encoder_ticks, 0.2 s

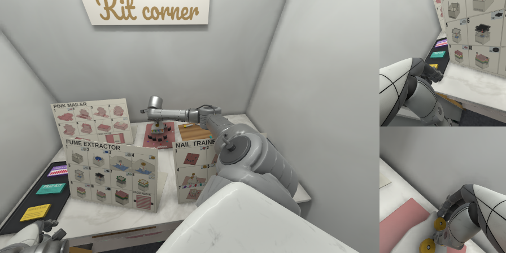R joints 42 54 -46 75 33 -66 69, 748 -513 65, -2 -1 -100, 80 -60 -1, 31, tips 15 27 134, 26 74 135, 6 74 135, -11 44 71. L joints 13 9 -34 138 -9 -114 34, 469 134 133, 0 0 -100, -100 0 0, 104, tips 9 10 133, 25 -112 135, 6 -113 135, -11 -113 131. Torso joints 793. Base. Head -53 41. Camera 106 -69 659, 45 -60 -66, -79 -61 0
2523,2664,1521,2900,2428,1299,2830,31,15,27,134,26,74,135,6,74,135,-11,44,71,2197,2149,1667,3623,1948,750,2433,104,9,10,133,25,-112,135,6,-113,135,-11,-113,131,793,0,0,2048,1449,2518

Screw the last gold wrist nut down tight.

2512,2723,1514,2909,2600,1482,2511,31,14,27,134,26,74,135,6,74,135,-11,43,71,2197,2150,1667,3623,1948,750,2433,104,9,10,133,25,-112,135,6,-113,135,-11,-113,131,793,0,0,2048,1450,2518
